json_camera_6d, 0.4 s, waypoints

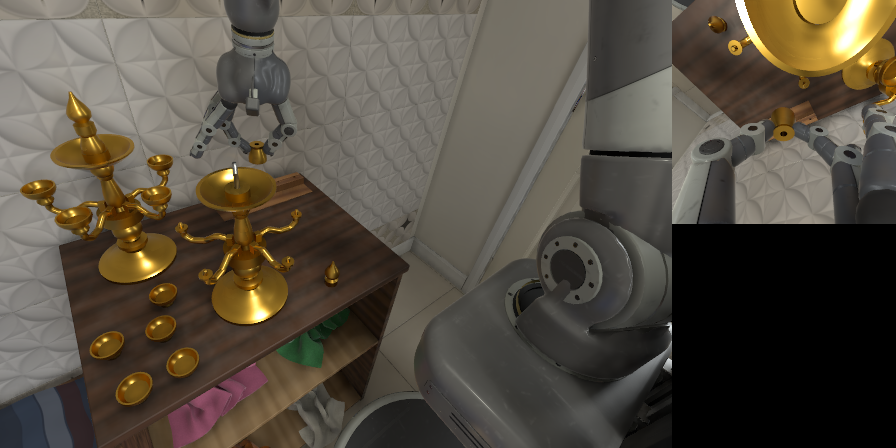R -149 -151 618, -16 61 77, -98 -4 -17, 20, tips 0 -23 175, 30 103 173, 0 20 177, -30 97 176. Base. Camera 571, 8 -77 -63
{"arm": {"position": [-0.149, -0.151, 0.618], "rotation": [0.073, 0.790, -0.609, -0.984, -0.042, -0.172], "gripper": 0.020, "thumb": [0.000, -0.023, 0.175], "index": [0.030, 0.103, 0.173], "middle": [0.000, 0.020, 0.177], "ring": [-0.030, 0.097, 0.176]}, "base": [0.000, 0.000, 0.000]}

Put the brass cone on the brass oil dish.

{"arm": {"position": [-0.151, -0.135, 0.469], "rotation": [-0.013, 0.781, -0.625, -0.991, -0.094, -0.098], "gripper": 0.005, "thumb": [0.000, -0.014, 0.172], "index": [0.030, 0.102, 0.173], "middle": [0.000, 0.005, 0.172], "ring": [-0.030, 0.097, 0.176]}, "base": [0.000, 0.000, 0.000]}
